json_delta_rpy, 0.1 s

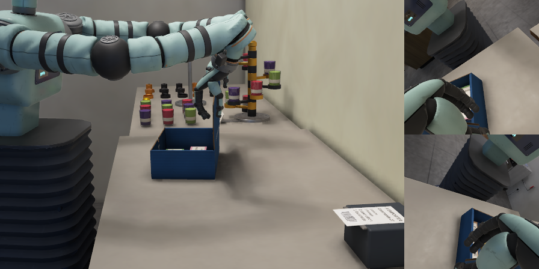R 571 -177 197, 16 -10 -98, -84 50 -19, 25, tips 12 21 104, 18 58 105, 4 58 105. L 564 244 197, 17 11 -98, 83 53 20, 24, tips 13 -21 105, 17 -58 105, 4 -58 105. Base. Camera 669 -1426 464, -9 96 -25, 100 9 -2

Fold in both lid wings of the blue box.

{"right": {"position": {"x": -0.1, "y": 11.6, "z": -1.1}}, "left": {"position": {"x": -0.3, "y": -10.8, "z": -1.2}}}
